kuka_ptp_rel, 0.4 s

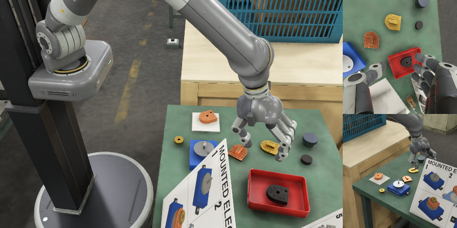R joints 28 37 13 91 -20 42 -2, 700 -212 962, 28 -6 -96, 89 -36 28, 72, tips 0 -49 176, 30 46 178, 0 47 178, -30 46 178. Torso joints 762. Base. Camera 535 -818 1586, -12 74 -66, 99 14 -2

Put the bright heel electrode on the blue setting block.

PTP_REL {A1 -9.84, A2 -11.49, A3 -5.62, A4 19.18, A5 4.07, A6 -14.95, A7 22.69}
GRIP(72.4)
